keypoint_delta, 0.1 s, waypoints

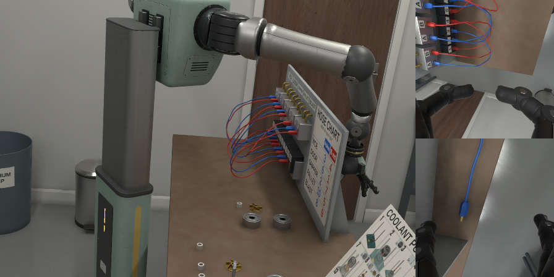R 528 738 1597, 3 100 0, 92 -3 40, 126, tips 0 -76 145, 23 102 129, 0 74 147, -23 103 129. L 72 392 2112, 30 95 3, -95 30 -3, 26, tips 0 22 129, 23 -101 130, 0 -21 131, -23 -103 129. Base. Camera 818, 3 34 94, 100 -9 0

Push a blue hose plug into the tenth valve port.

R499505500501500500501499500t500500500i500500500m500500500r500499501 L499501501497500498505497498t500500500i500498499m500500500r500500500 B500500500
